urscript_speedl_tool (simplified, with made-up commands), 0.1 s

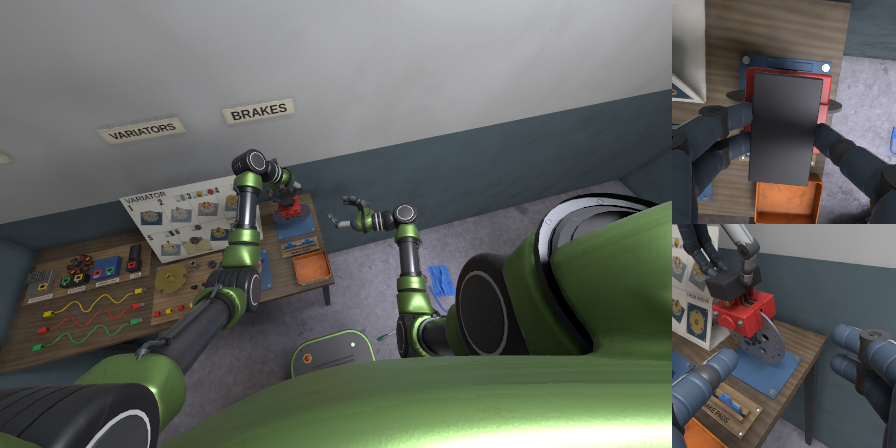R 10 714 473, -73 31 61, 64 0 77, 66, tips 0 -42 145, 12 41 146, -12 41 146. L -188 724 538, -5 98 17, 96 0 27, 37, tips 0 27 144, 12 -27 146, -12 -28 146. Base. Camera 951, 0 87 50, 100 0 0

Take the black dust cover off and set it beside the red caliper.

right: speedl(in_tool([0.000, 0.000, 0.000, 0.00, 0.00, 0.00]), a=5)
right: rq_move(121)
right: set_thumb([0.000, 0.000, 0.000])
right: set_index([0.000, 0.000, 0.000])
right: set_middle([0.000, 0.000, 0.000])
left: speedl(in_tool([-0.092, -0.155, -0.016, 0.00, 0.00, 0.00]), a=5)
left: rq_move(209)
left: set_thumb([0.000, 0.000, 0.000])
left: set_index([0.000, 0.000, 0.000])
left: set_middle([0.000, 0.000, 0.000])
set_base([0.000, 0.000, 0.00])
